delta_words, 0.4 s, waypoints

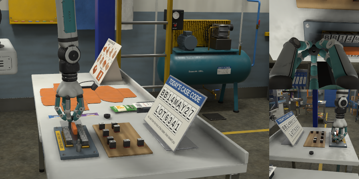R -243 506 1530, 0 100 0, -60 0 -80, 25, tips 0 -22 146, 19 -6 146, 12 16 146, -12 16 146, -19 -7 146. Base. Camera 563, 1 25 97, 100 -2 0

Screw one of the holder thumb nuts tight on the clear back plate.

R up 2 ccw 14 open 3t500499500i501500500m501501500r499501500l499500500 B500500500
